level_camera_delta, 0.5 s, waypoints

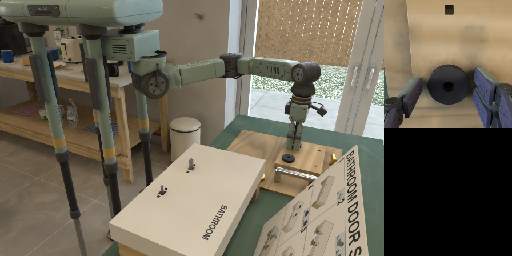R 367 480 919, 0 100 0, -46 0 -89, 63. Base. Camera 529, 0 42 91, 100 1 0

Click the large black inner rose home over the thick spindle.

R500500500500500500472 B500500500
